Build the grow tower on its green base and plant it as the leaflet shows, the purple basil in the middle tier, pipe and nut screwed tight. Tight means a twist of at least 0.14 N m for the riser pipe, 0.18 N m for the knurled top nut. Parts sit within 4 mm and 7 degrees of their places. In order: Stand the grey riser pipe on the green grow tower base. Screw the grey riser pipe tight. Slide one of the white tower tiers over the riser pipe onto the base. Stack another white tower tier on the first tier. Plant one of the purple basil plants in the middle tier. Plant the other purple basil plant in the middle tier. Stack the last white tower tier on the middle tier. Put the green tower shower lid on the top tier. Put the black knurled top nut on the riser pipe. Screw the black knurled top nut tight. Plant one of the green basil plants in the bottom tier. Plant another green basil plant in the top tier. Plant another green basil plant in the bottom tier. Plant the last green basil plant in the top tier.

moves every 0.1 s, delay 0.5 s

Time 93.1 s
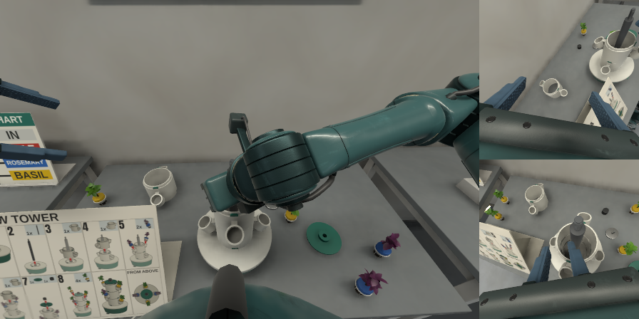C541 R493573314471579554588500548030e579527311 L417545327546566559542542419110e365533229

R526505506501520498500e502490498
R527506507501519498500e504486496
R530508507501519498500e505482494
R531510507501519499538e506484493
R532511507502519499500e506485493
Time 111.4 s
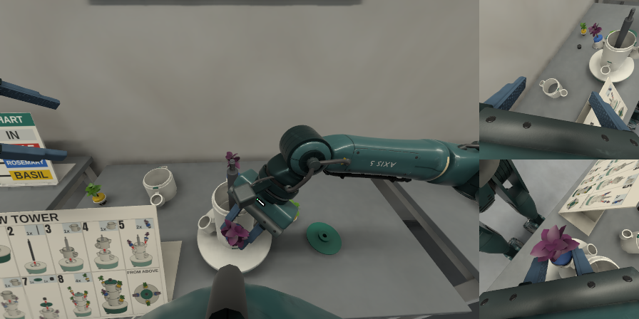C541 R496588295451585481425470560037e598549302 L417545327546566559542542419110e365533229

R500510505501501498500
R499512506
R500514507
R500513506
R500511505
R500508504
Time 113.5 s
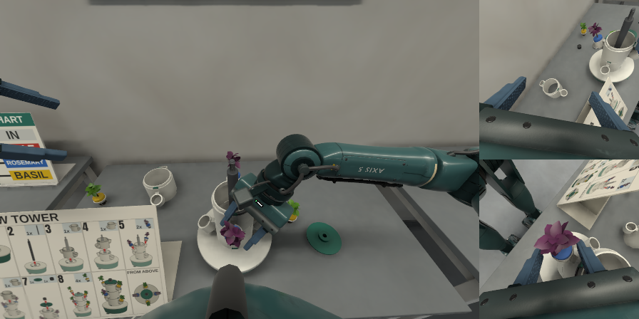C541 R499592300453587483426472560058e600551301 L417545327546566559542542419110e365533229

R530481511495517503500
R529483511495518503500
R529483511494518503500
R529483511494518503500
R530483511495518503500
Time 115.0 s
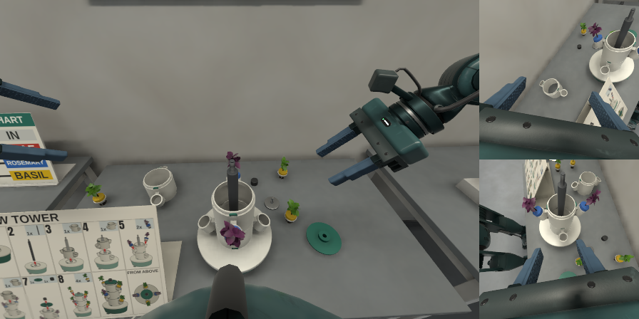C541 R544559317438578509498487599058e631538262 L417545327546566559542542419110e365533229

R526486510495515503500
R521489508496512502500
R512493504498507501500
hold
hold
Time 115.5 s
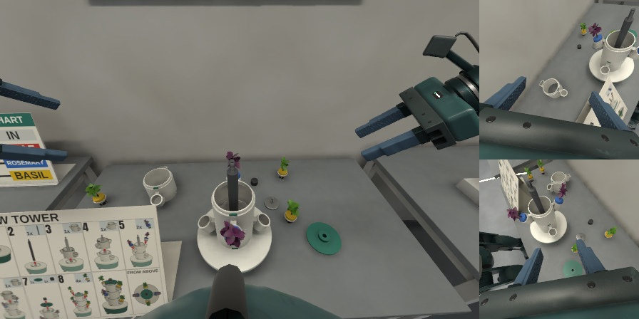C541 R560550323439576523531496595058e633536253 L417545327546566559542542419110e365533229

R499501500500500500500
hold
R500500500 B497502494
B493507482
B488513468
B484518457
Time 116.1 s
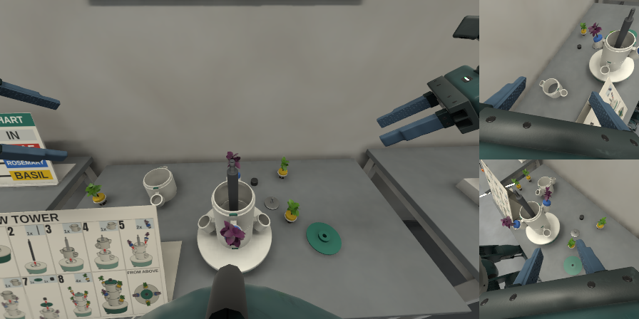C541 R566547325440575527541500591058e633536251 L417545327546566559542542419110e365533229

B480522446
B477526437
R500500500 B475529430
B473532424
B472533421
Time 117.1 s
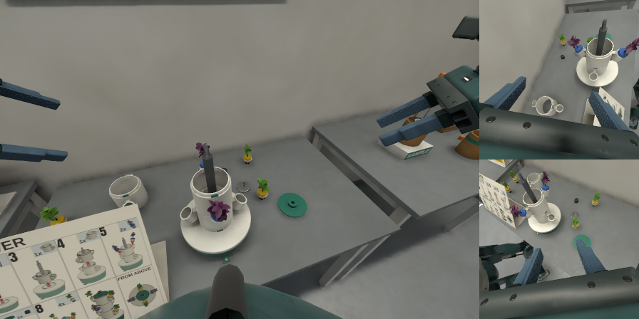C541 R566547325440575527541501591058e633536251 L417545327546566559541542419110e365533229

B482521450
B486516461
B490510474
B495505487
hold
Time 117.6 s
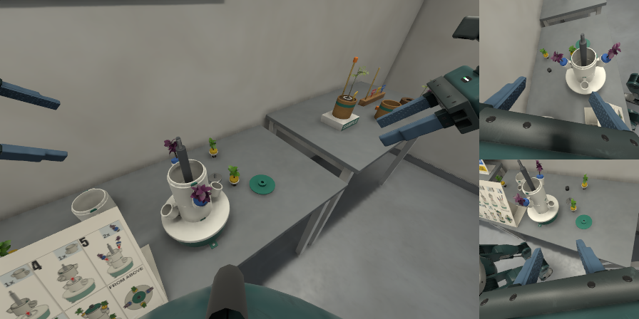C541 R566547325440575527541500591058e633536251 L417545327546566559541542419110e365533229

hold
hold
hold
L491510502499496498460
L481522505498492497460
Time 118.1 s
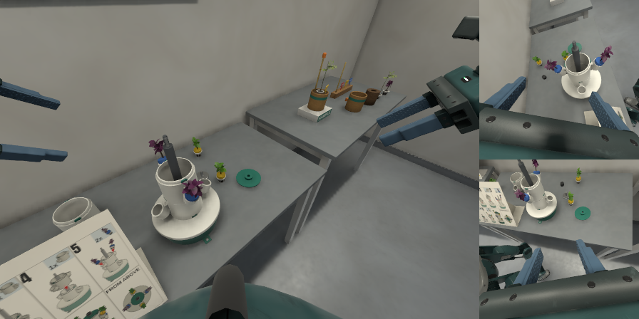C541 R566547325440575527541500591058e633536251 L417545327546566559541542419110e365533229

L473532508498488496460
L468537509498485495460
L465540509497484494460
L464541509497484494460
L465541509497484494465
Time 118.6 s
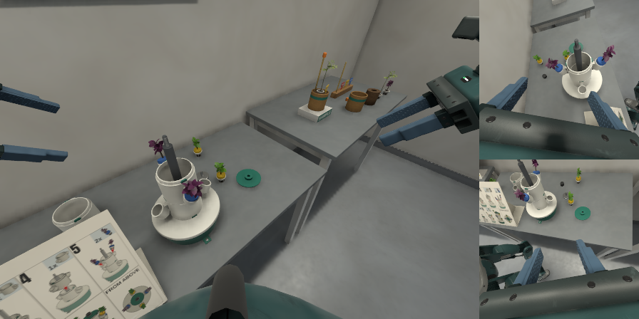C541 R566547325440575527541501591058e633536251 L414549328545566560547540421096e365532226

L464542509497483494500
L465541509497484494500
L465541509497484494500
L465541509496484494500
L465542509496484494500
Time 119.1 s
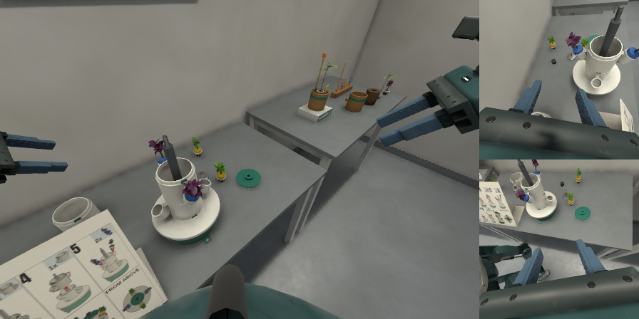C541 R566547325440575527541501591058e633536251 L397570333534565568570530436051e366528221

L465541509497484495500
L464541508497484495500
L464541508497484494500
L465541508497484494500
L465541508497484494500
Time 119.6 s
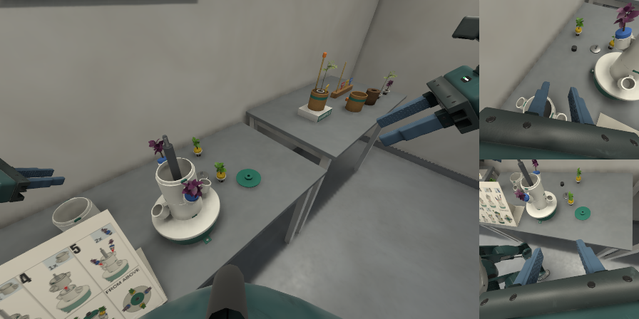C541 R566547325440575527541501591058e633536251 L379592338522567571589517457034e365532227

L466540508497484495500
L471534507498486496500
L477527505498489496500
L487515502
L495505501
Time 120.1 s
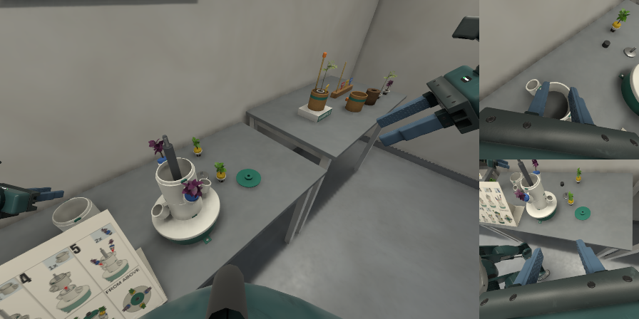C541 R566547325440575527541501591058e633536251 L360613343508569572599505484034e365542236

hold
hold
L500509502
L500518504
L501524505
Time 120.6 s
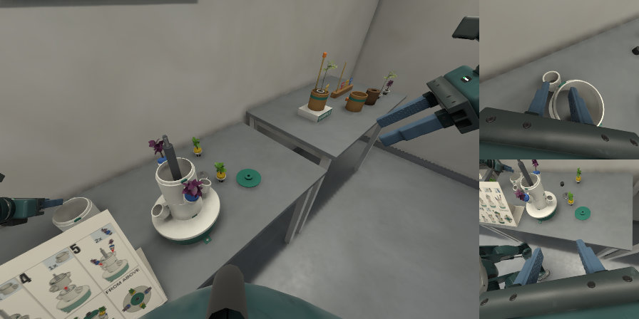C541 R566547325440575527541501591058e633536251 L351625345501571570600499499034e366550242

L500523504501500500500
L501521503
L500516503
L500509502
hold
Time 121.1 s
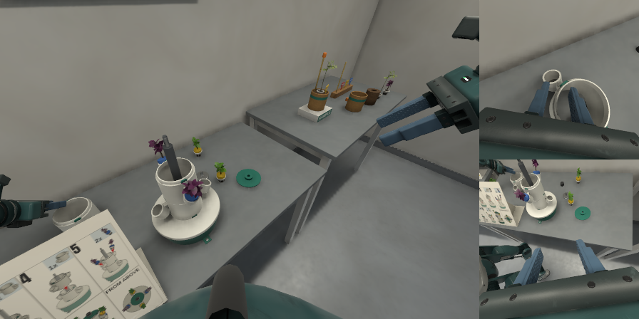C541 R566547325440575527541501591058e633536251 L351631346501571571600499499034e367555244

hold
L500500500500500500466
L500500500
hold
hold
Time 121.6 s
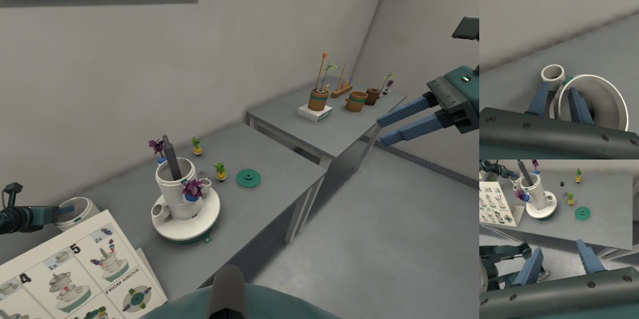C541 R566547325440575527541501591058e633536251 L351638347501570571600499499034e369560247

hold
hold
hold
hold
L500486500
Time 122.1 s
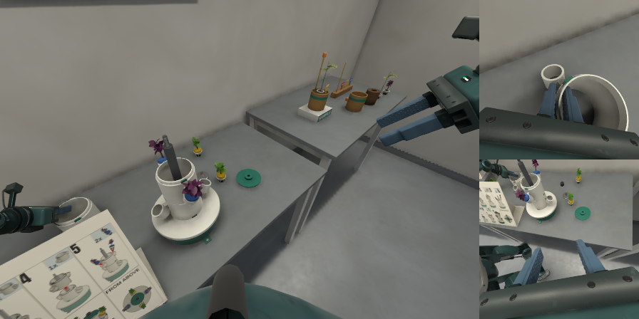C541 R566547325440575527541501591058e633536251 L351638347501570571600499499012e369560247

L502471500500501499500
L507456501500503500500
L516452501499507500500
L524450503500510499500
L530452505500512499500
L533453505500514499500
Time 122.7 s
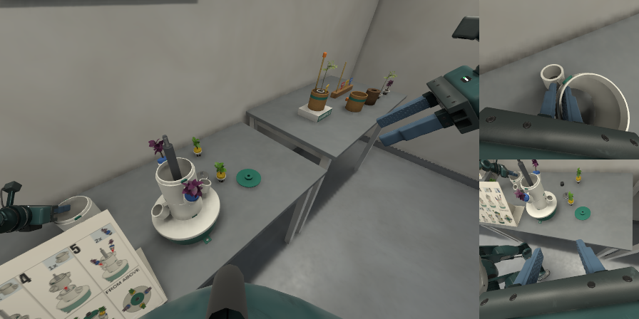C541 R566547325440575527541501591058e633536251 L351632347502570571600499499011e368556245

L533454505500514500500
L534454505500514500500
L535454505500515499500
L536455505500515499500
L537457505501516499500
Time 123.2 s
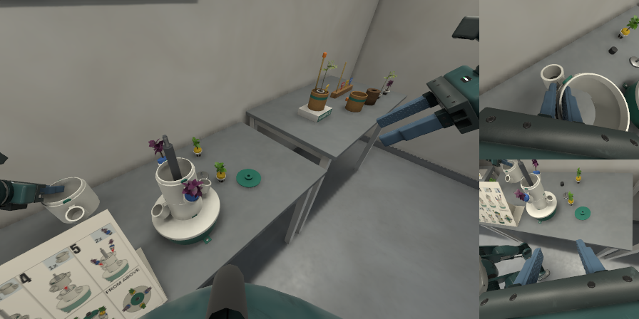C541 R566547325440575527541501591058e633536251 L363608349514571569598499481011e365545240

L538458505501516500500e501500513
L539459504500517500500e502499517
L541459505500517499500
L541461505500518499500
L542463505500519499500
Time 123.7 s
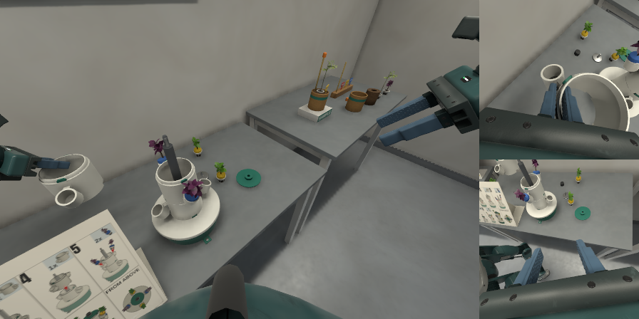C541 R566547325440575527541501591058e633536251 L381584351532571563589499455011e365543241

L543465504500519500500
L543468504500519500500
L543470504500519500500
L542474504500519499500
L542477504500518500500
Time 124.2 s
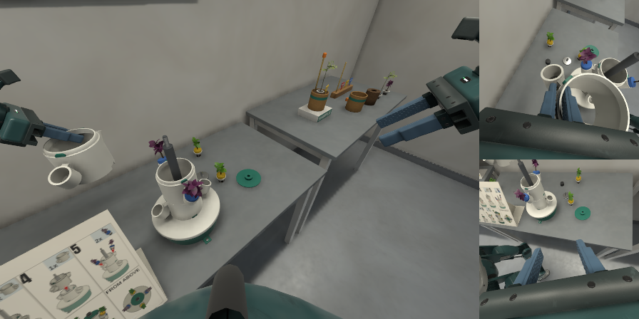C541 R566547325440575527541501591058e633536251 L402564353550571550571499429011e368544253

L542480504500518500500e520492534
L542482504500519500500e523491534
L542484504500519499500e525491533
L541487504500518499500
L541490504500518500500
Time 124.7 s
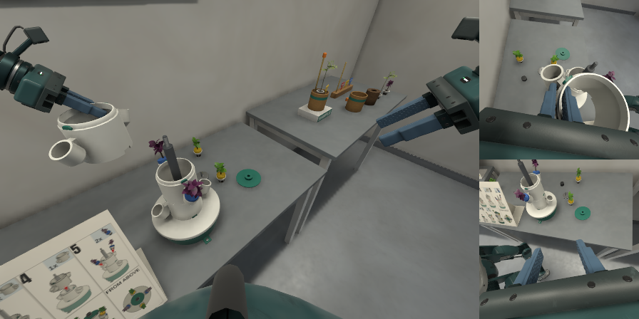C541 R566547325440575527541501591058e633536251 L425549355564571530543500410011e376543272

L542493504500519500500
L542499504500519500500
L539508503500517500500
L526527502500512500500
L513545501500506500500
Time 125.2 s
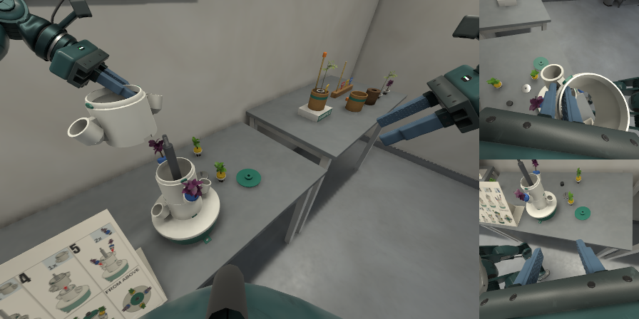C541 R566546325440575527541501591058e633536251 L446541357571571507510500400011e390538290

L503554501e494526495
L500552501e493523494
L500546500
L499537500
L499520500
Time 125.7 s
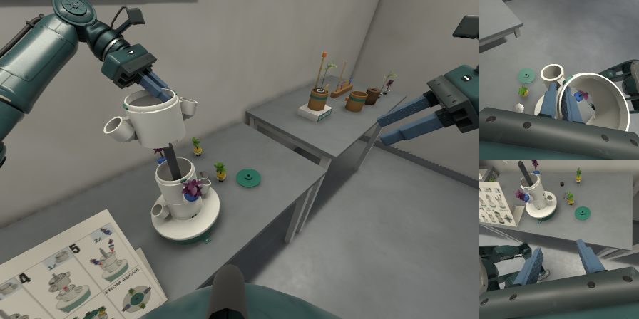C541 R565546325440575527541501591058e633536251 L463551358570571489484500401011e402541299

hold
hold
L500499500
L500500500
L501502499500503500500
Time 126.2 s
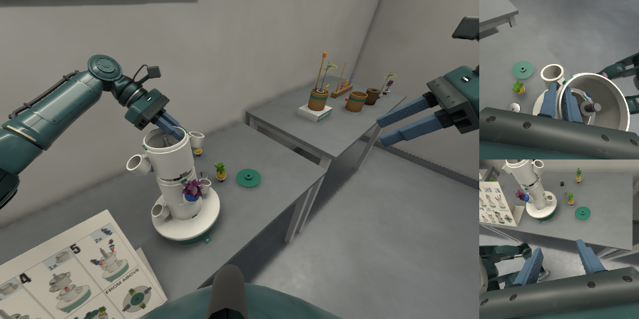C541 R566547325440575527541501591058e633536251 L463572358570570489484500401011e399552296

L501504498501505500500
L501506499
L500508500
L500508500
L500506500
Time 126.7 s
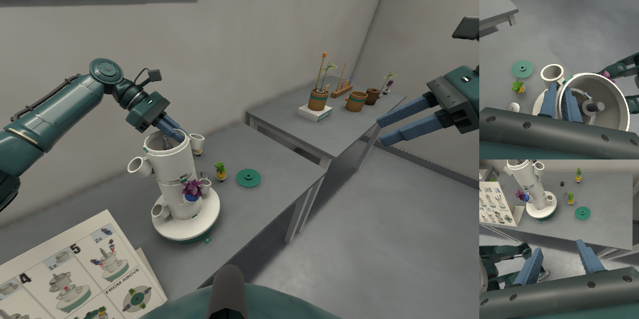C541 R566547325440575527541501591058e633536251 L463573358570571488483500401011e400552296

L500503500
hold
hold
L500500499500501500518
hold
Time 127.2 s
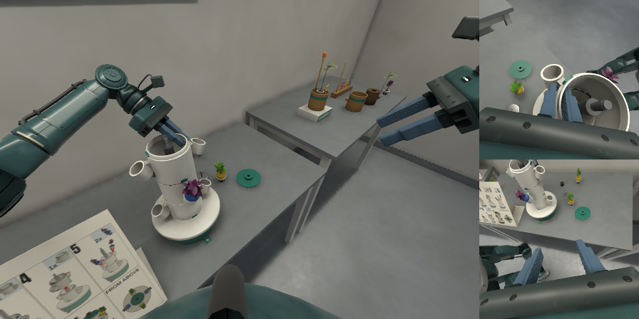C541 R566547325440575527541501591058e633536251 L463576358569571487480501402011e400553296

L500500500500500500500
hold
L498499500
L493492501
L488483502
L487474502
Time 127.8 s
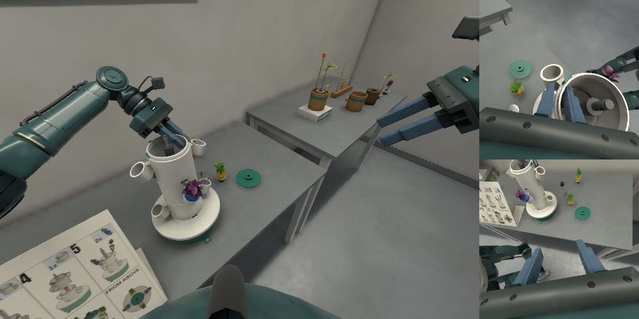C541 R566547325440575527541501591058e633536251 L463577358569571486479501402026e400553296

L489469500500499500500
L486469492500495501500
L482472482499491501500
L477478473499486501500e462497468
L474484467499483501500e456497457
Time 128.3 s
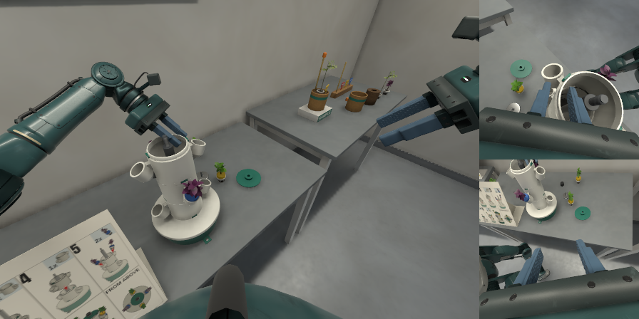C541 R566547325440575527541501591058e633536251 L460572359569571487480501402029e400550296

L472486464499481501500
L472486463499481501500
L472485464499482501500
L472486464499482501500
L472486464499482501500
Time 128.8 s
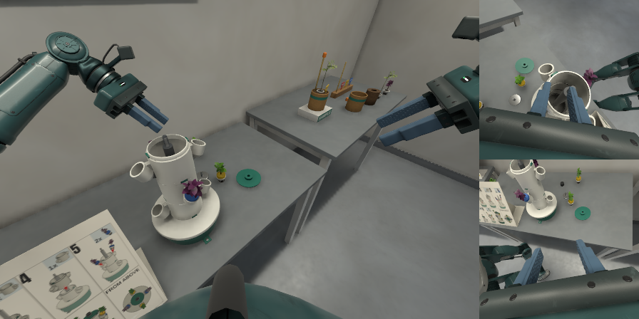C541 R566547325440575527541501591058e633536251 L450558351569572497495501400029e385547284

L473486465499482501500
L476487469499484501500
L481490476499488501500
L489495487499493500500
L496498496
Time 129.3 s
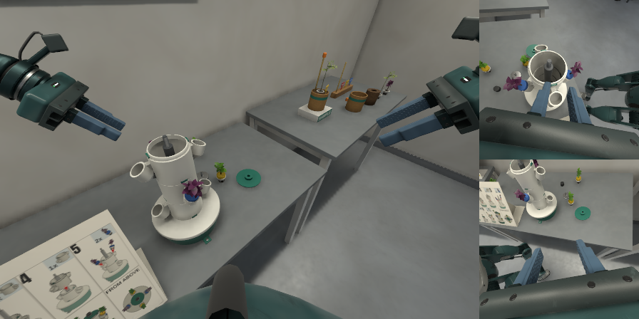C541 R566547325440575527541501591058e633536251 L436551332565573520529500404029e369542257

hold
hold
hold
B501500501
L500500500 B502499507
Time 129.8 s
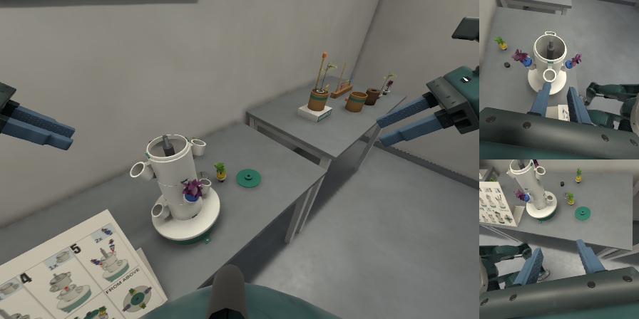C541 R566547325440575527541501591058e633536251 L426546320558574533550499413029e365537240

B505497518
B509494531
B513492543
B517490554
B520489564
B522489571
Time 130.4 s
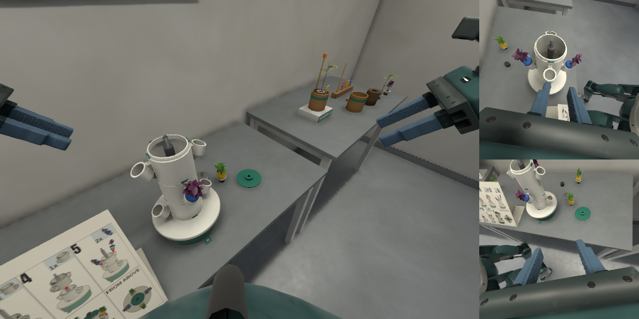C541 R566547325440575527541501591058e633536252 L426546320558574532549499413029e365537239

B523488576
B524487578
B524487579
B524488578
B522489573
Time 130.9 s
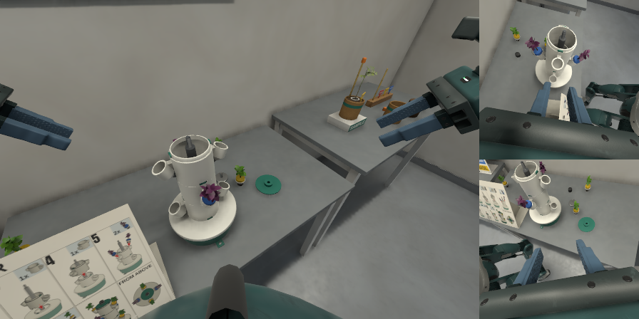C541 R566547325440575527541501591058e633536256 L426546320558574532549499413029e365537238

B520489567
B518490559
B515492549
B511494538
B507496525
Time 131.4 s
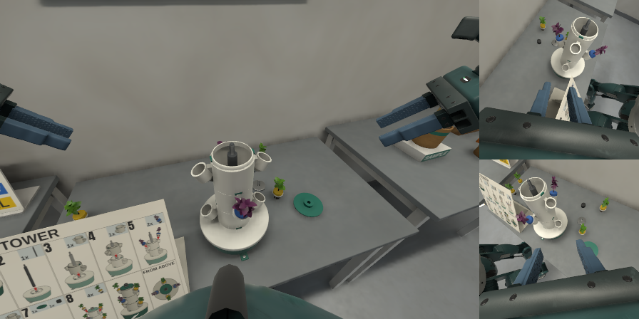C541 R566547325440575527541501591058e633536255 L426546320558574532549499413029e365537238

B503498511
hold
hold
hold
hold
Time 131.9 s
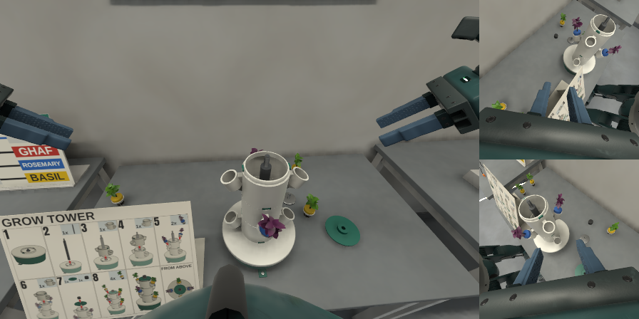C541 R566547325440575527541501591058e633536252 L426546320558574532549499413029e365537239

R507513506499504499497
R514527512498509499500
R520540517497513498500
R522546518497515498500
R522550517496516497500
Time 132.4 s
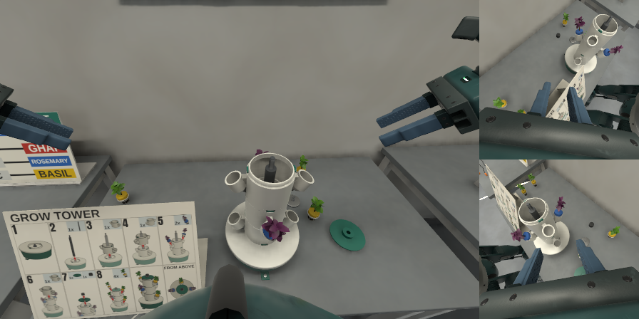C541 R566547325440575527541501591058e633536251 L426546320558574532549499413029e365537240

R523552515496517497500
R522554512496518497500
R520555510496518497500
R518555507496518497500
R517555504496519497500
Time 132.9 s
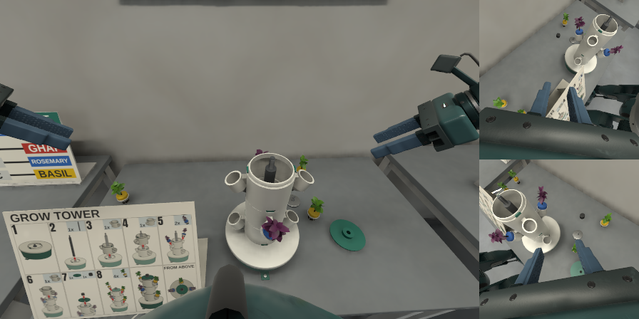C541 R574564332448578534558503581055e634537246 L426546320558574532549499413029e365537240

R515556500496519496500
R513556497496518496500
R511556493495519497500
R510556490495519497500
R507555486496519497500
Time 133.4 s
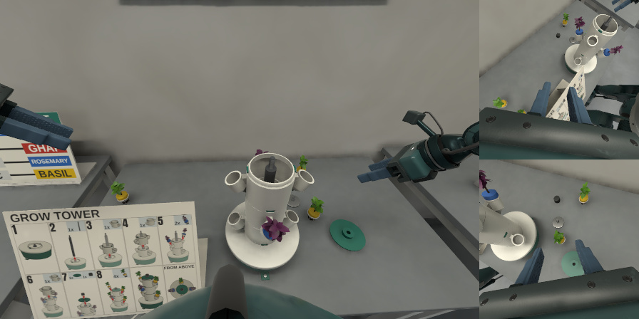C541 R584593338465584542581505558055e634538246 L426546320558574532549499413029e365537240

R505553483496518497500
R503544483497515497500
R502535486497512498500e497510510
R501520491498508499500
R501506498500503499500
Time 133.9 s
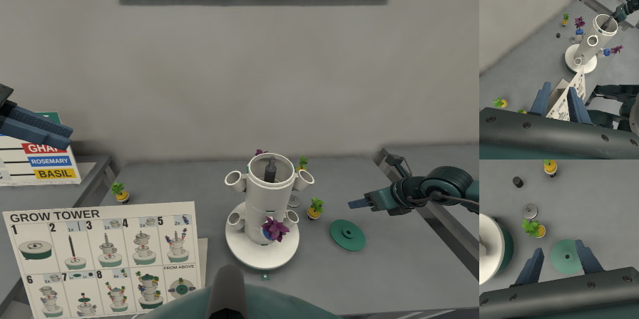C541 R590623335485589543596503527055e633544251 L426546320558574532549499413029e365537240

hold
hold
R500512504
R500523508
R500526509499500500500
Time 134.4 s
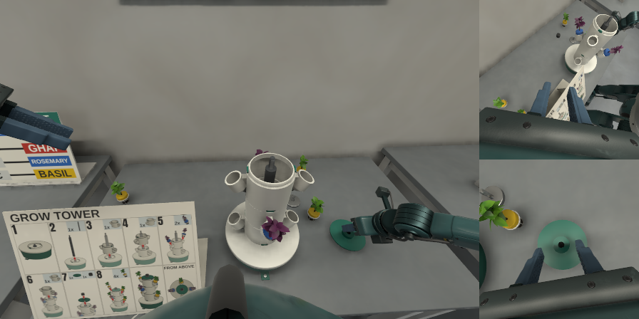C541 R592640328497591541600500506055e632549255 L426546320558574532549499413029e365537240

R500520509
R500511505
R500504502
hold
R500500500500500500460
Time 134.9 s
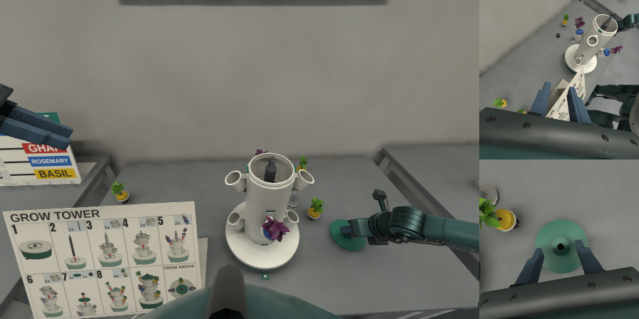C541 R592646330498591541600500506055e630553259 L426546320558574532549499413029e365537240

R500500500500500500460
R500500500500500500460
R500500500500500500460
hold
hold
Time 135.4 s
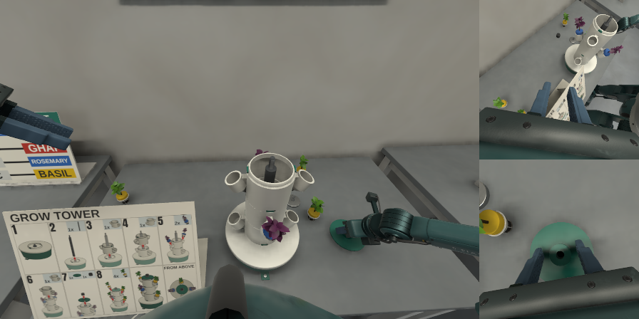C541 R591651332498591541600500506055e629555261 L426546320558574532549499413029e365537240

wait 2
R500486500
R500471500
R500456501
R500450500
R500446500
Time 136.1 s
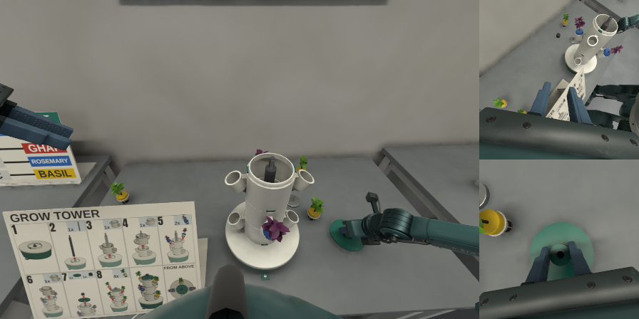C541 R591651332498591541600500506033e629555261 L426546320558574532549499413029e365537240

R499447500
R495447500
R491447500500498500500
R486448500500497500500
R482449500500496501500
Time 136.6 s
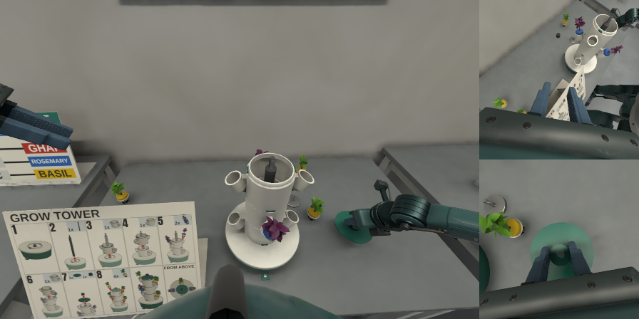C541 R592632332498591541600500506033e632546254 L426546320558574532549499413029e365537240

R478451500500496500500
R474452500500495500500
R471454499500494500500
R470454499500494500500e496497522
R469456499500494500500e494495527
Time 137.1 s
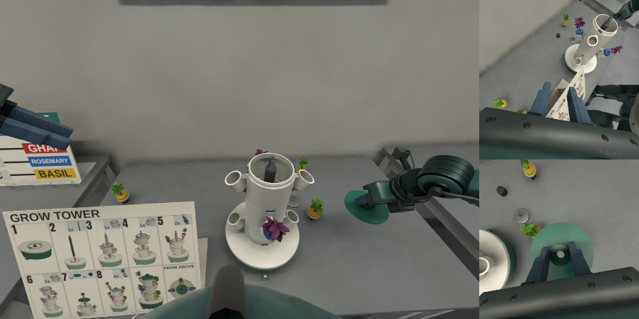C541 R587604332497591541600500509033e633540250 L426546320558574532549499413029e365537240

R468456499500494500500e492495531
R465458499500493500500e488495536
R463460499500493500500e484491537
R460463499499492501500e481489539
R457466498500491501500e476486540
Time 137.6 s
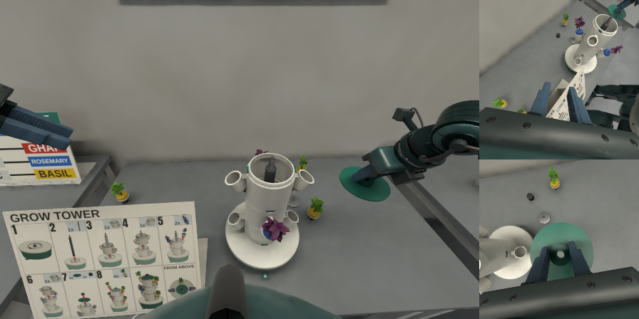C541 R573579331493591541598499519033e631539259 L426546320558574532549499413029e365537240

R454471498500491500500
R451476497500490500500
R449484497500490500500
R447491497500490500500
R449502497500490500500
